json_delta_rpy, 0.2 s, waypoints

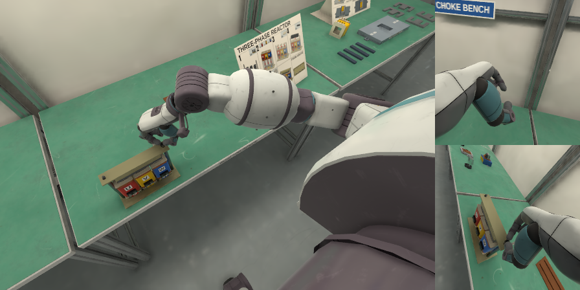R 539 -118 938, 0 0 -100, 72 70 0, 0, tips 23 44 135, 27 71 137, 9 56 86. L 758 480 1144, 52 -52 -67, -84 -43 -32, 18, tips 24 -31 134, 25 -86 135, 8 -54 93. Base. Camera 128 -41 1500, 45 -32 -83, -58 -82 0

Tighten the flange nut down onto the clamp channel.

{"right": {"position": {"x": -0.5, "y": 0.6, "z": 0.1}, "rotation": {"roll": 0.0, "pitch": -0.1, "yaw": -0.1}, "grip": 0.01, "thumb": {"thumb_x": 1.6, "thumb_y": -3.5, "thumb_z": -1.0}, "index": {"index_x": -0.5, "index_y": 4.0, "index_z": -0.5}, "middle": {"middle_x": 0.0, "middle_y": 0.0, "middle_z": 0.1}}, "left": {"position": {"x": -0.1, "y": 0.1, "z": -0.3}, "rotation": {"roll": 0.0, "pitch": 0.1, "yaw": -0.1}, "grip": 0.16, "thumb": {"thumb_x": 0.0, "thumb_y": 0.7, "thumb_z": 0.0}, "index": {"index_x": -0.3, "index_y": -0.1, "index_z": 0.0}, "middle": {"middle_x": 0.0, "middle_y": 0.0, "middle_z": 0.1}}, "base": {"forward": 0.1, "left": -0.1, "turn_left": 0.0}}
